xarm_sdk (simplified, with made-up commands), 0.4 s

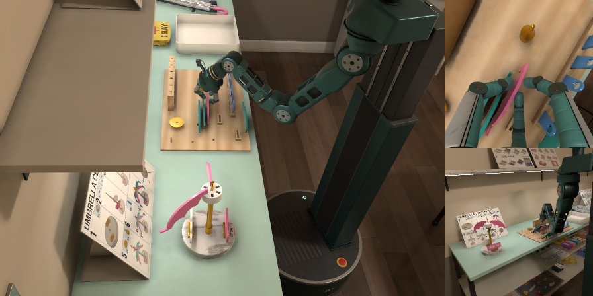R 413 -376 56, -8 -29 -95, -96 27 0, 21, tips 0 -19 152, 16 9 152, -16 10 152. Base. Camera 881 903 1183, -27 -64 -72, -94 32 7
arm.set_servo_cartesian([413.1, -375.7, 56.2, 179.9, -17.7, -105.5])
arm.set_gripper_position(123)
arm.move_thumb(0.0, -19.3, 152.5)
arm.move_index(16.3, 9.4, 152.3)
arm.move_middle(-16.5, 9.5, 152.1)
base.move(0.0, 0.0, 0.0)

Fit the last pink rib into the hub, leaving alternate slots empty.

arm.set_servo_cartesian([413.0, -376.4, 54.0, 180.0, -17.7, -105.5])
arm.set_gripper_position(76)
arm.move_thumb(0.0, -14.3, 152.4)
arm.move_index(12.3, 7.4, 152.3)
arm.move_middle(-12.5, 7.5, 152.1)
